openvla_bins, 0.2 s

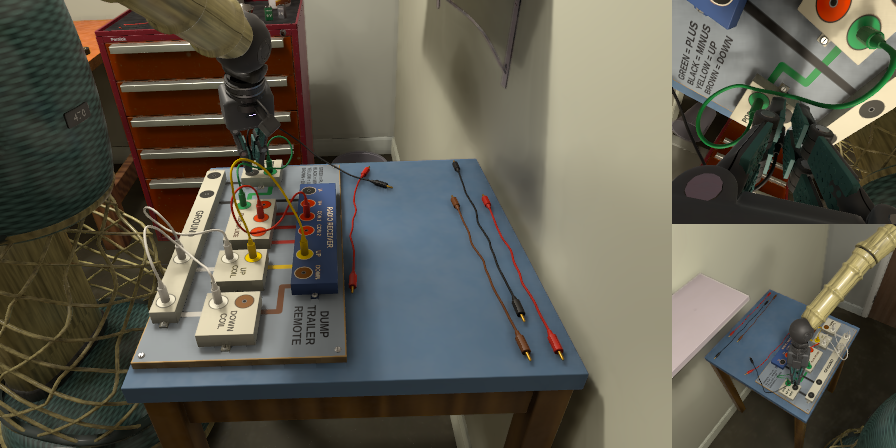R -155 -126 899, -7 61 79, -94 23 -26, 10. Camera 493, -3 -82 -58

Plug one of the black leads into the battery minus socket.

127 131 130 128 128 128 0
